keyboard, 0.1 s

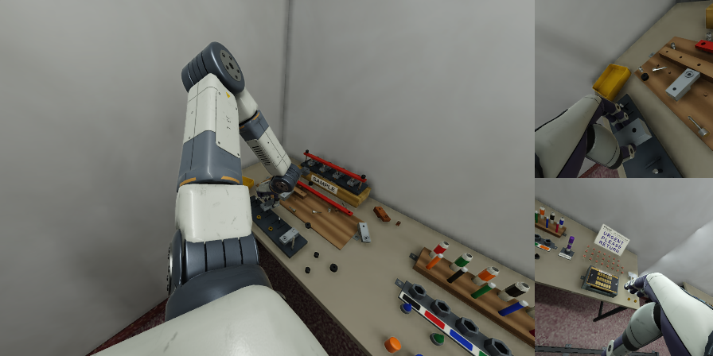R 463 178 -430, 0 100 0, 92 0 40, 96, tips 15 -12 123, 21 106 124, 4 106 125, -13 107 122, -28 104 102. L 14 517 538, 1 100 0, 57 0 -82, 24, tips 15 -26 124, 24 -66 125, 6 -66 126, -10 -43 56, -22 -42 51. Base. Head 67 36. Camera 611, 0 59 81, 100 0 0

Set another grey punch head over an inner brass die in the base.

L> a7 f4 w3 q1 x15
